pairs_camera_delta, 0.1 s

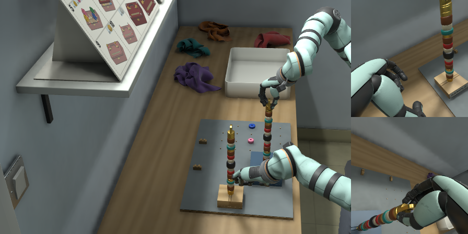R 300 -40 1680, 5 84 54, -64 -39 67, 15, tips 13 25 104, 18 53 105, 3 54 104. L 217 193 1498, 12 54 84, 98 6 -18, 29, tips 13 -11 91, 13 -68 91, 5 -37 62. Base. Camera 1176, -5 -84 -54

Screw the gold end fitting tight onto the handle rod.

R: position x=+0 y=+1 z=+0 rotation rx=-0.1 ry=-2.1 rz=-1.4 grip=-15 thumb thumb_x=+1 thumb_y=+9 thumb_z=-2 index index_x=-1 index_y=-4 index_z=-1 middle middle_x=+0 middle_y=-3 middle_z=-1 | L: position x=+0 y=+0 z=+0 grip=-1 thumb thumb_x=+0 thumb_y=+0 thumb_z=+0 index index_x=+0 index_y=+0 index_z=+0 middle middle_x=+0 middle_y=+0 middle_z=+0 | base forward=+0 left=+0 turn_left=+0.0
